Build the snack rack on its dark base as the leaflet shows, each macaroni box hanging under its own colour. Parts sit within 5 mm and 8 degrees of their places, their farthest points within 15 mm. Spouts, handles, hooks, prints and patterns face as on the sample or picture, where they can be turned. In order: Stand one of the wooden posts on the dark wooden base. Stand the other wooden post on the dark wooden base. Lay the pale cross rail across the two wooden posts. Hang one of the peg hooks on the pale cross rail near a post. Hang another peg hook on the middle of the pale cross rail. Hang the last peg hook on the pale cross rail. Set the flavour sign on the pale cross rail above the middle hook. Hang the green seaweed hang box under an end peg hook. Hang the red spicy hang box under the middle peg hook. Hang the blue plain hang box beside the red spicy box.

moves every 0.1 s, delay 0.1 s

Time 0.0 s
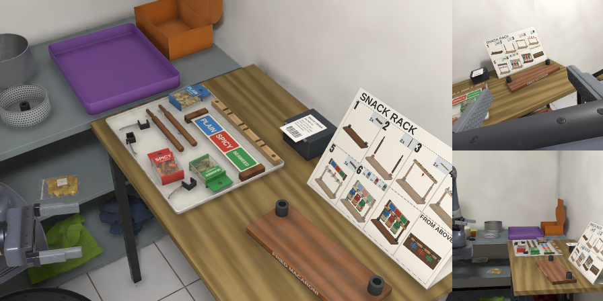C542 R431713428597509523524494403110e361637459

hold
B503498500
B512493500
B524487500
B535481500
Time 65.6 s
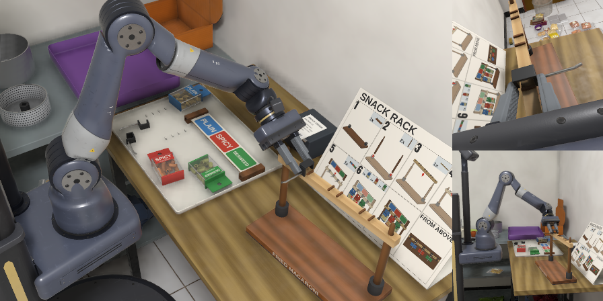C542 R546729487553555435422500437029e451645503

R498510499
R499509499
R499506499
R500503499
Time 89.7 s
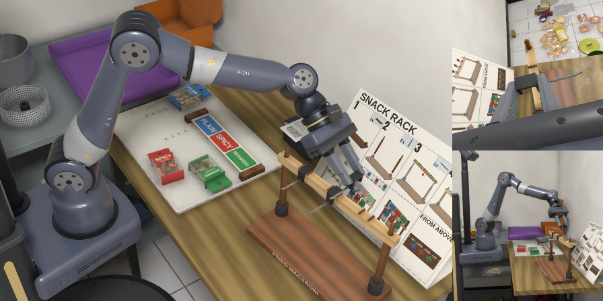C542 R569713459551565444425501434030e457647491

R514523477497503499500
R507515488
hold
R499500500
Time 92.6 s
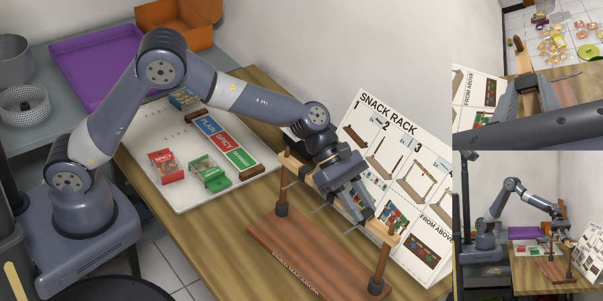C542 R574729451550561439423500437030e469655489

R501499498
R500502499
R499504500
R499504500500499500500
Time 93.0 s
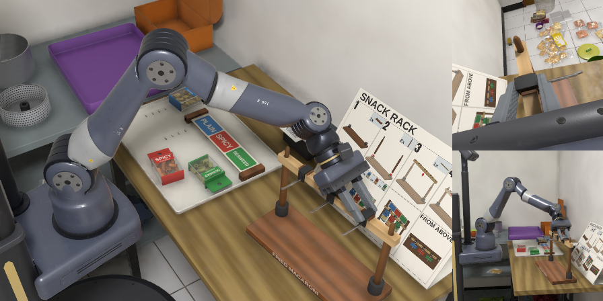C542 R575729451550561439423500437030e469655488

hold
hold
R499501500
R499499500
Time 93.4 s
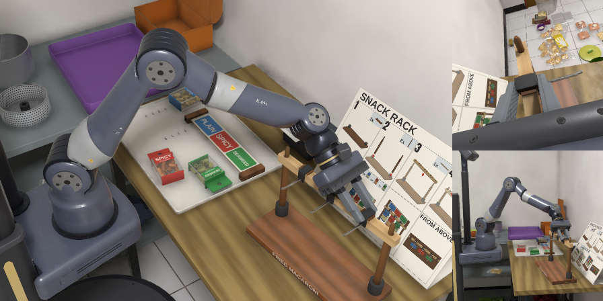C542 R575729451552560439423501436030e469655488

R498499502
R496499503
R497501502
R498504501
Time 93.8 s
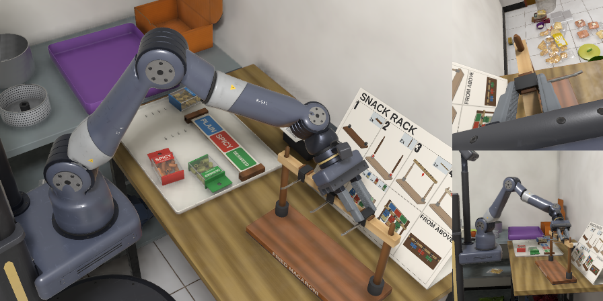C542 R574729451551561439423500436030e469655488

hold
hold
R499501501500500500513
hold
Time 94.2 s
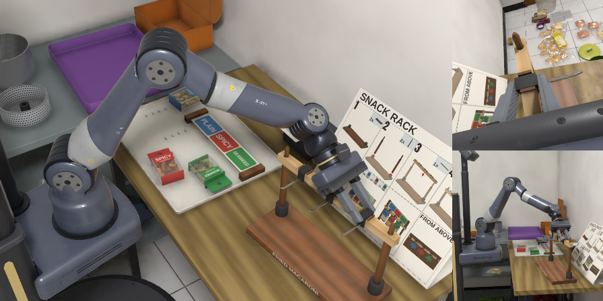C542 R574730451551561439423500436030e469655488

hold
hold
R498497501
R495487505
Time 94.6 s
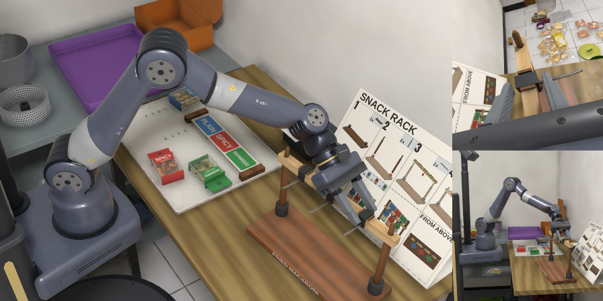C542 R574731452551561439423500436043e469655489

R490477510
R485473517501500500500
R479474523503500500500
R472481532505500500500
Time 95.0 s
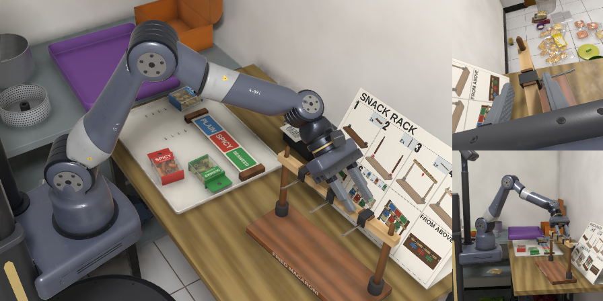C542 R570723456551561440423501436043e463651490

R466487538507500500540
R464494542508500501540
R463499542508500501540
R464504542509500501535
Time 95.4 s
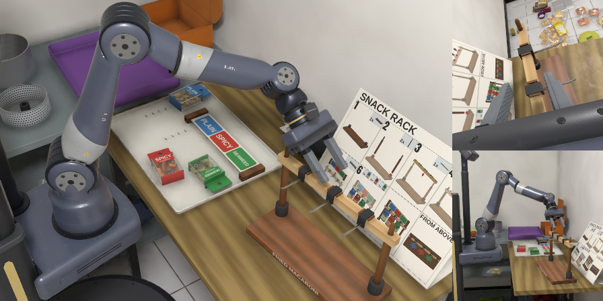C542 R557717472551567446423507436052e450643494

R464507543509500502500
R465511543509500503500
R466514544510500504500
R467518545510501505500
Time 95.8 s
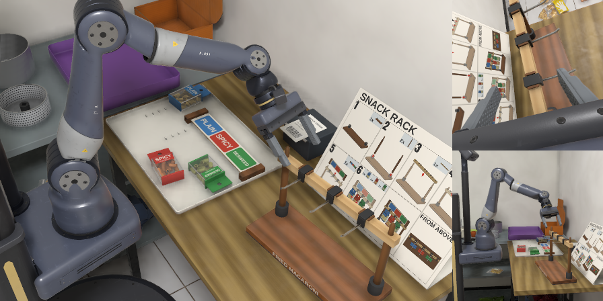C542 R542719490550574455423513437087e439639496

R470520544509501505500
R473523545508501506500
R475524545507501506500
R477527545506501507500
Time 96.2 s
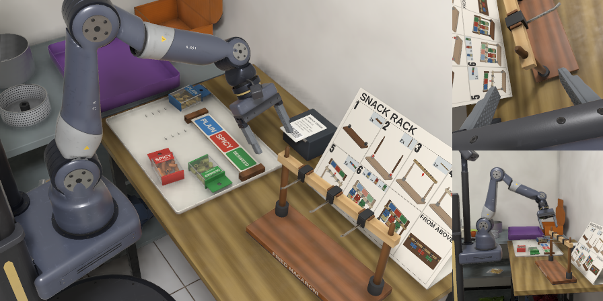C542 R528727510544582464422515440087e435638500

R478528544505502507500
R480530544505502507500
R482532544504501508500
R483533542503501508500
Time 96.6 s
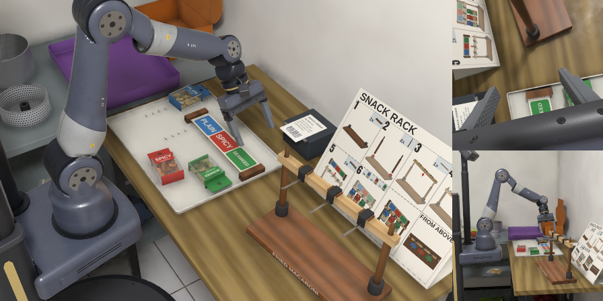C542 R519740530535589470419512443087e439641508

R483534540502502507500
R484537538501502506500
R485538535501501506500
R488535526501501505500
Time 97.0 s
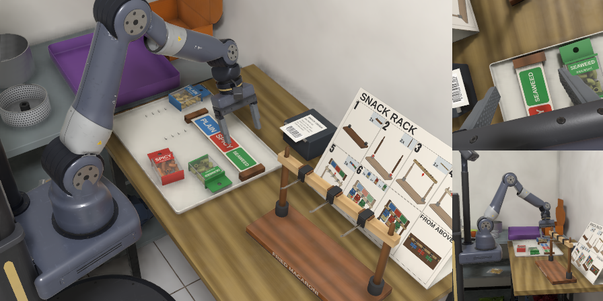C542 R511755548524593471416505445087e447648520

R491529518500501504500
R496516509
R498505502
hold
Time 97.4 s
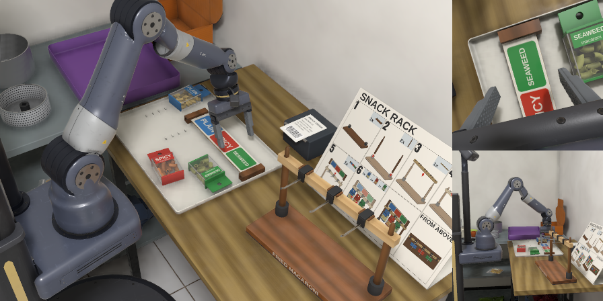C542 R508767556518594470416500446087e452655529

hold
hold
hold
R500499498
hold
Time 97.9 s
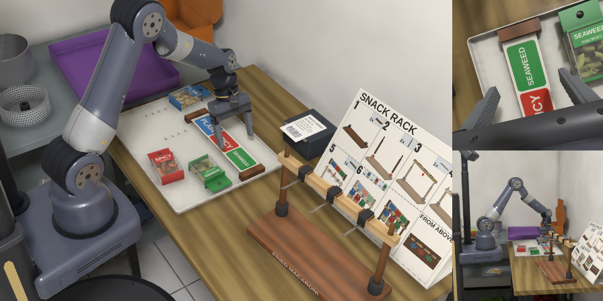C542 R508767556519594471416500446087e452655529

hold
hold
R501511499
R501522499501500500500
R500526499
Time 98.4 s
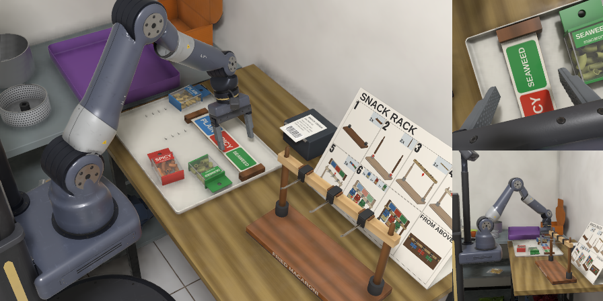C542 R508771556519594471416500446087e453655530

R499523499
R499518499
R500513500
R500507499
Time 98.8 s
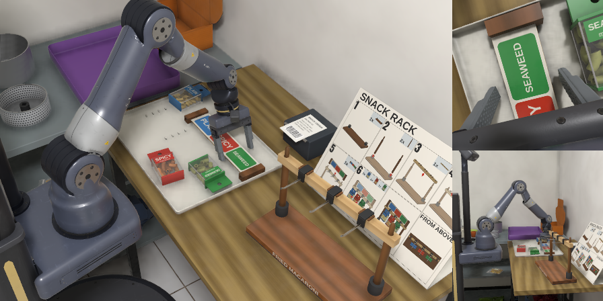C542 R508780556518594471416500446087e457660533

hold
hold
R500499500500500500460
R500499500500500500460
R499500499500500500460
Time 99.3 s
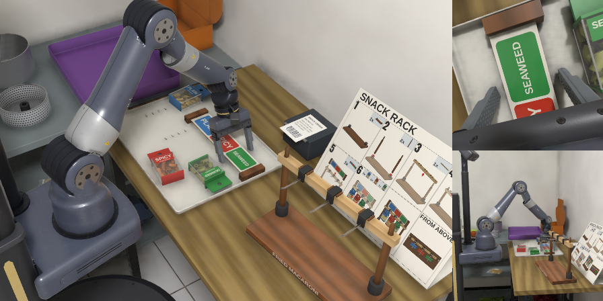C542 R508781556518594471416500446083e457661534

R499500499500500500460
R500499499500500500460
R500499499500500500490
R500498499500500500490
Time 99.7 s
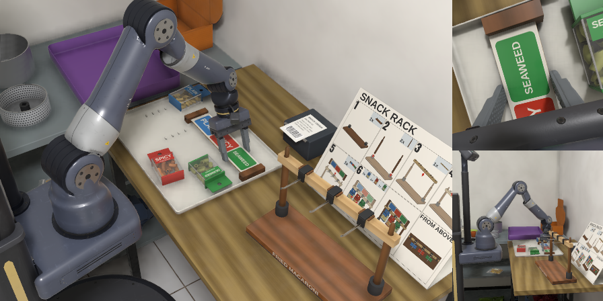C542 R508781556518594471416500446064e457661534

R500489499500500500490
R500479500
R499472500
R499470499
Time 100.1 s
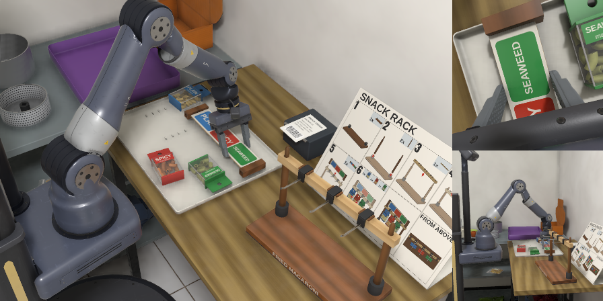C542 R508775556518594471416500446064e456659532

R499480499
R500492499
hold
hold
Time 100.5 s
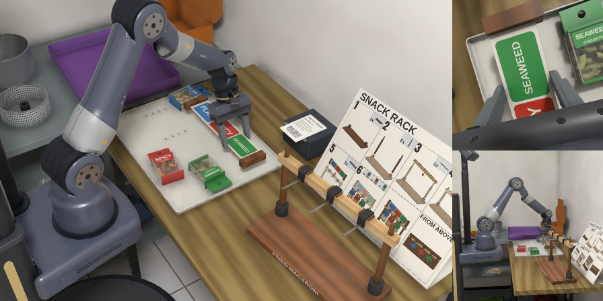C542 R508768556518594471416500446064e453655529

R510489497503501496500
R522478494506502493500
R534472489509503490500
R543472486510504487500
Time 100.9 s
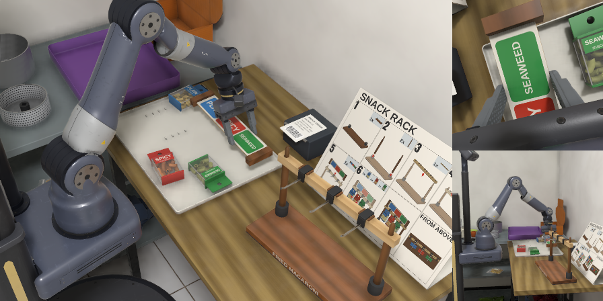C542 R514763554524594476415509448064e452653526

R546472483511504485500
R546472481511504484500
R545472478510504484500
R543473476509504485500
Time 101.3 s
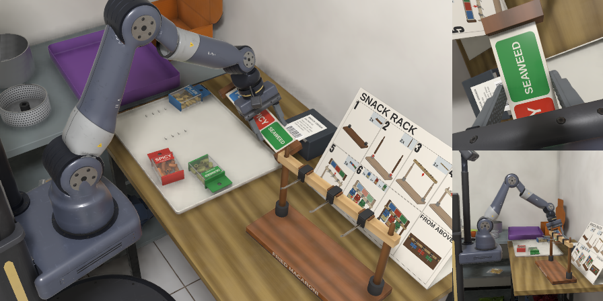C542 R534751547543589489417535457064e451649516

R542471474509503484500
R540470472509503484500
R538470470509503484500
R536470468509502484500
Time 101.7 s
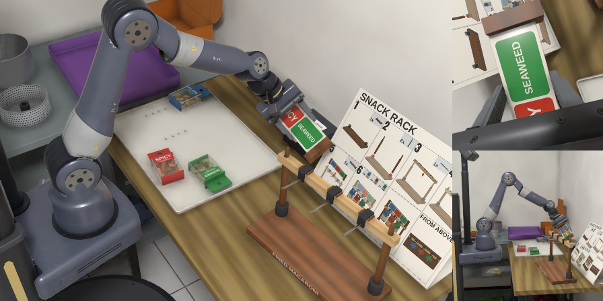C542 R552738535563578498426558467064e451646508

R534469466508502484500
R532469464507502485500
R529469463507501485500
R526469461507500484500
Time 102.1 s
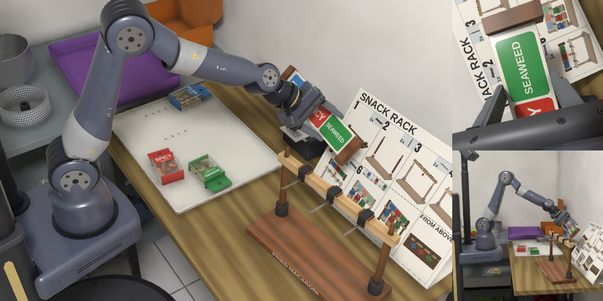C542 R567726520579562504441577477064e451645501

R523469458507500484500
R521470456506499485500
R517471454506498485500
R513473453506497485500
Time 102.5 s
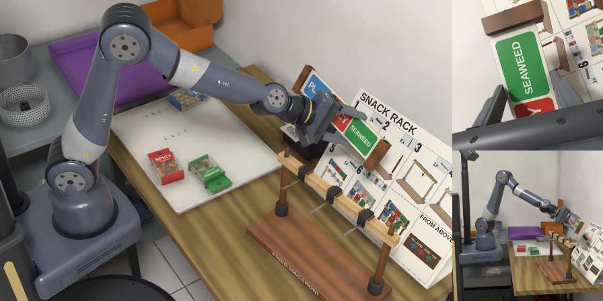C542 R577713503590541510460590485064e452644493

R508475451506496486500
R503478451506495487500
R498483449507494487500
R493489450507494488500
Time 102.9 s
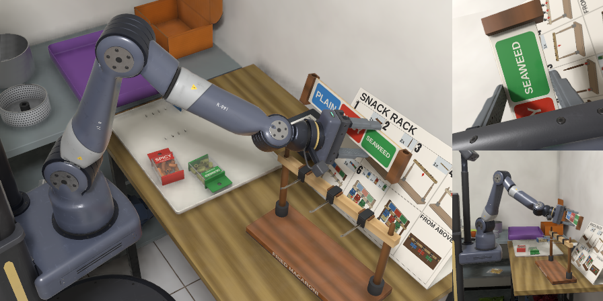C542 R580703481596521520481598491064e453645483

R488495451507493489500
R484501453506493491500
R484509464505494493500
R487513476504495495500
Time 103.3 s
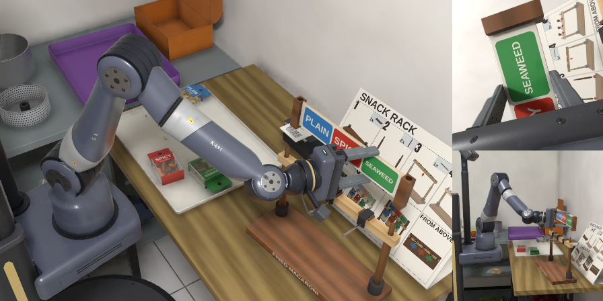C542 R574703460595505531495600500064e456648471

R493510489
hold
hold
hold
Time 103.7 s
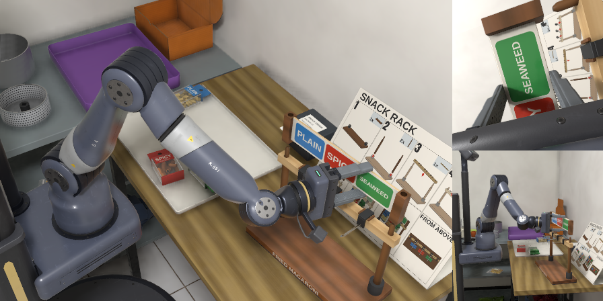C542 R572706456594501534498600502064e459651465

hold
hold
R499499502
hold
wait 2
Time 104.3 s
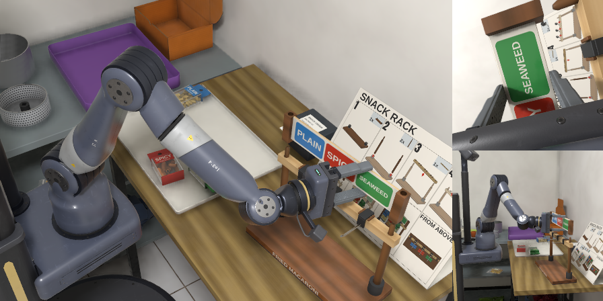C542 R572706456594501534498600502064e458651466

R500505501
R500509501
R500510501
R499508500
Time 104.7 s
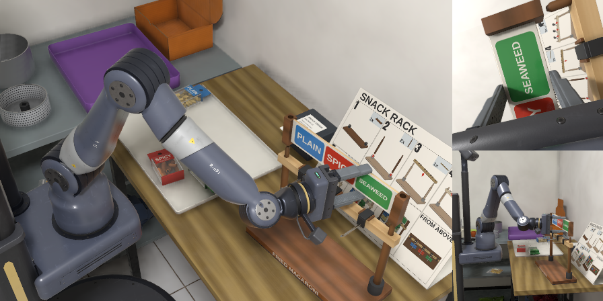C542 R572709456594501534498600502064e460652465

R499507500
R499506501499500500500
R499505501
R499505501
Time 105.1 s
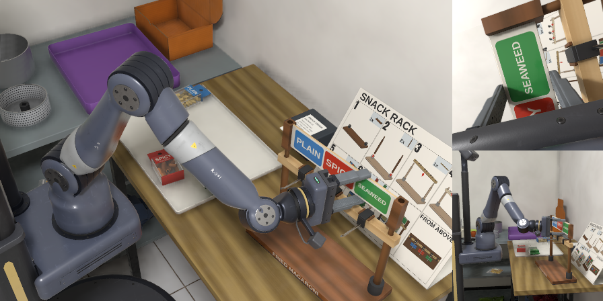C542 R572712456594501534498600501064e461653465

R499506500501500500500
R500506500502500501500
R500504500
hold
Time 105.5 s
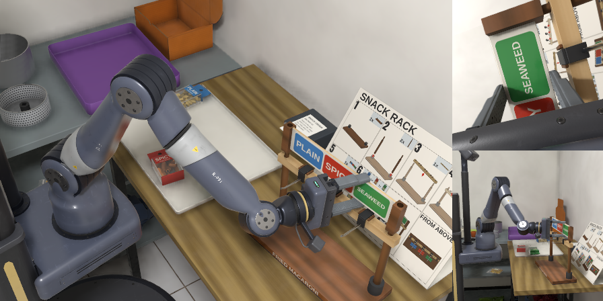C542 R572715456594501534498600503064e462654464

hold
hold
R499506501499500499500
R500512502497500498500
R500509502498500498500
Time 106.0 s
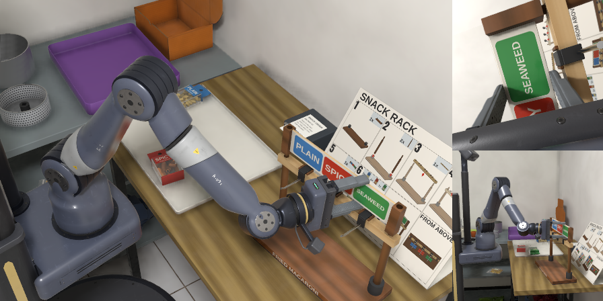C542 R572717456594501534499600501064e463655464

R500505501
hold
hold
R501510500501500503500
R501513500501500504500
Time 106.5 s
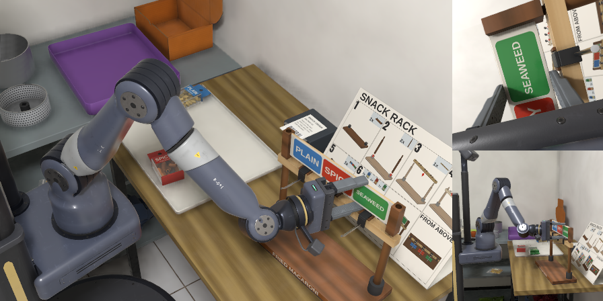C542 R572717457594498534502600500064e465656463

R501514500
hold
hold
R501515500500500506500
R501517500500500507500
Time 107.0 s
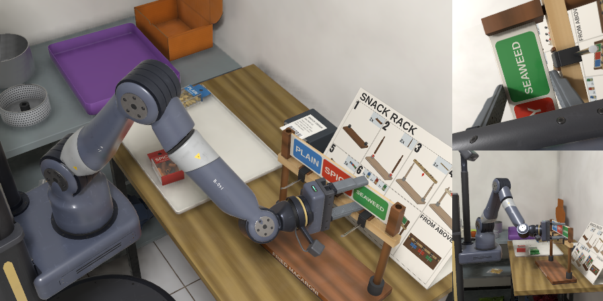C542 R572717457594497534502600501063e465657463

hold
hold
R500507501500500504500
R500499501499500503510
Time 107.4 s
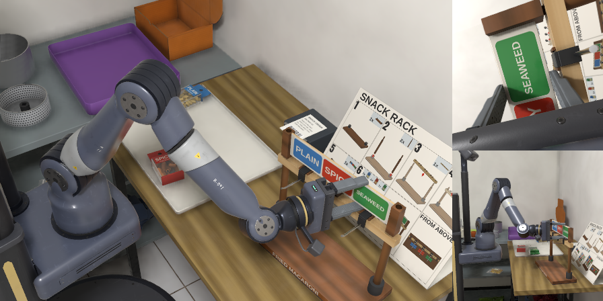C542 R572717457594498534502600501063e465657463

R499498501499500502505
R499498500
hold
hold
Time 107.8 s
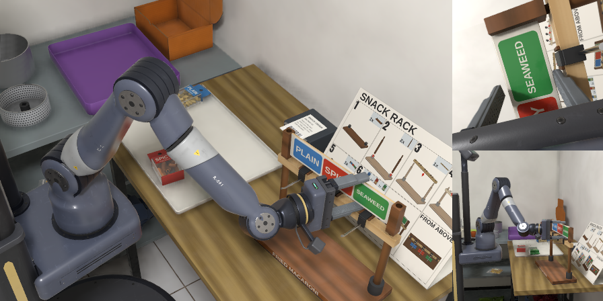C542 R572716457594499534501600500073e464655463

hold
hold
hold
R497500500
R487500496
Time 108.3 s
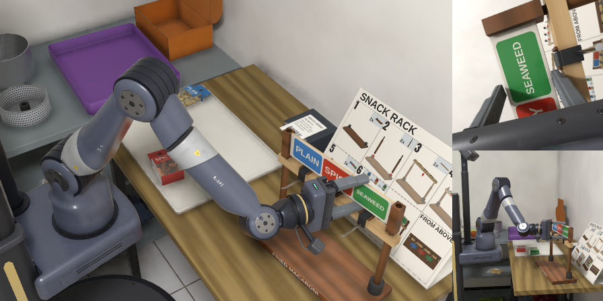C542 R572716457594500534500600500068e464655463

R475499491
R469493487499500501500
R468489487498499503500
R465484493496497508500
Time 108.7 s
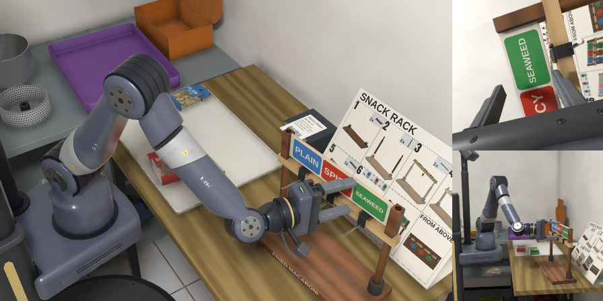C542 R563716453594501534499600500068e458652462

R463483501495495513511
R464491512495493515500
R468504522497492517500
R472513529499491517500
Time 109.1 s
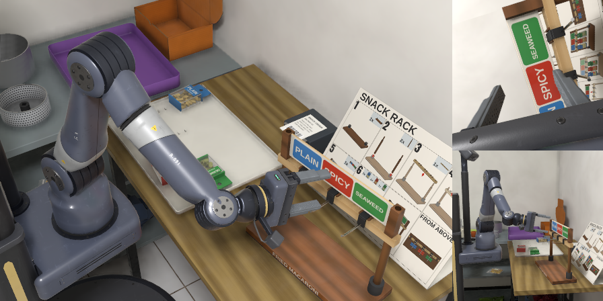C542 R548710453590518540483598493077e443643467

R473518532499491517500
R474522534500491518500
R475523535501491518500
R476525535501491517500
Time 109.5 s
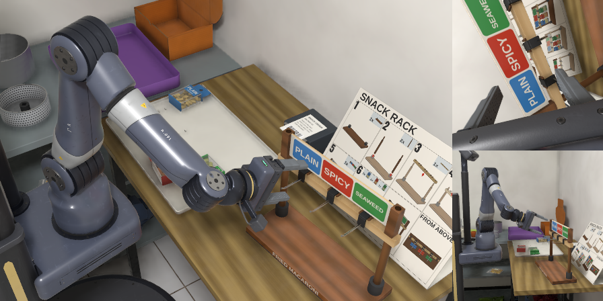C542 R536717466576541550460591488079e436640473

R475525535501491517500
R475525534501491517500
R475525534500490517500
R476525533500490517500
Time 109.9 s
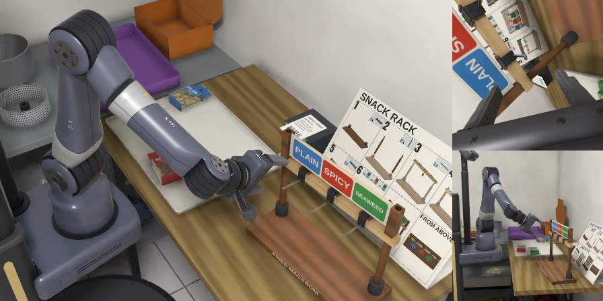C542 R525728481557557559440578483079e435639477

R476524532500491517500
R476523531500491517500
R476522530500491517500
R477522528500491517500
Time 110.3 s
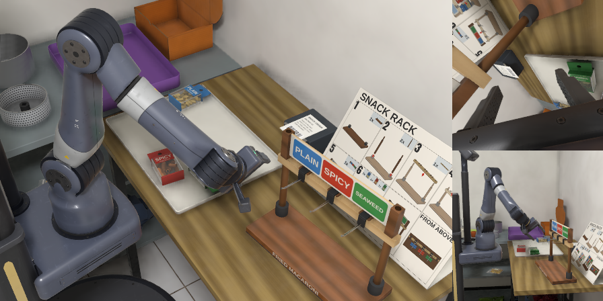C542 R515738495532569565425560473079e439639479

R477521527499491517500
R478521526498491517500
R480520526497491517500
R481521526497491517500
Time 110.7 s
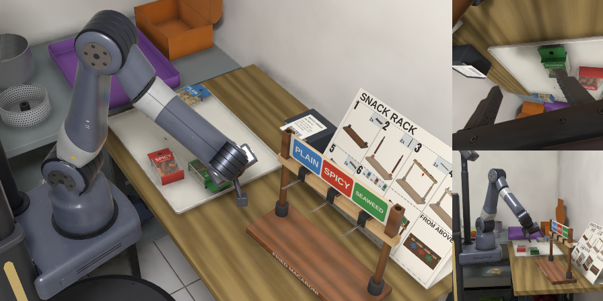C542 R505748507504574567416539462079e446642481

R482521525497492516500
R485521525496492516500
R487522526495492516500
R491522524495493513500
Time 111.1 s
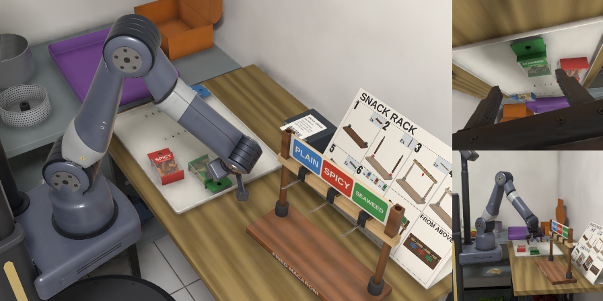C542 R497757518477576561415515449079e457647486

R493520521496495509500
R496513513498498505500
hold
hold
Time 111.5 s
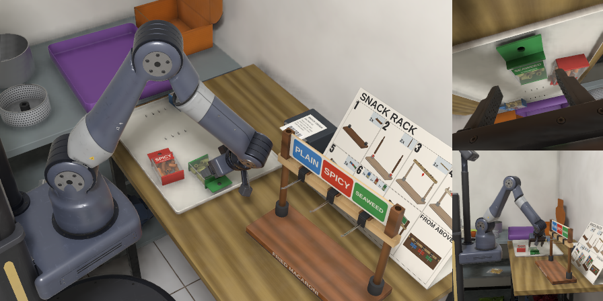C542 R494766527461575554418499442079e467653493

hold
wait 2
R500499499
hold
R500500499
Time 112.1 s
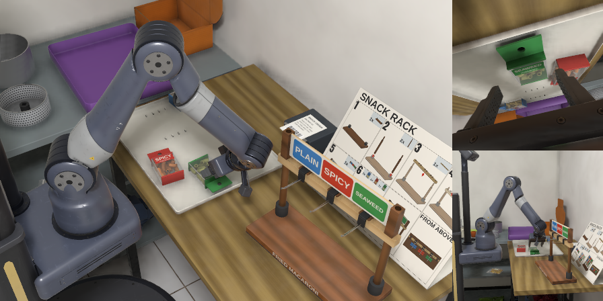C542 R494766527461574555418499443079e467653492

hold
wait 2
R495508504
R490516509
R489519512
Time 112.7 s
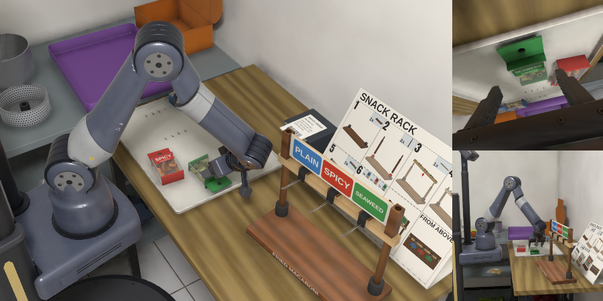C542 R494767528462575555418500443079e468654493

R490520512
R492517510
R494514508
R495511506
